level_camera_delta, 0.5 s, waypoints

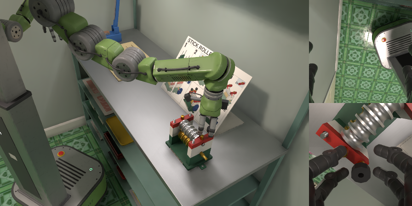R 195 650 654, 0 100 0, 24 0 97, 36, tips 18 -26 147, 18 26 147, -18 26 146, -18 -26 147. L -585 648 1410, 0 100 0, 63 0 -78, 126, tips 18 74 147, 18 -74 147, -18 -74 147, -18 74 147. Base. Camera 809, 1 63 77, 100 -2 0

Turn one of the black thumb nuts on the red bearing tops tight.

R507500482500364499499t500500500i500500500m500500500r500500500 L500500500 B500500500
